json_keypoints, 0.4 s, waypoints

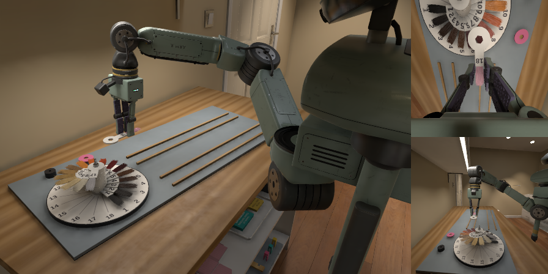R 707 19 145, 2 6 -100, 99 -14 1, 18. Base. Camera 120 564 518, 46 -76 -45, -85 -53 3
{"arm": {"points": [704.9, 12.4, 265.1, 688.2, 22.1, 145.2, 725.8, 16.8, 145.5]}, "base": [0.0, 0.0, 0.000]}

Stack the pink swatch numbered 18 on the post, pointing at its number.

{"arm": {"points": [671.6, 80.2, 265.1, 667.1, 99.0, 145.2, 689.2, 69.0, 145.5]}}
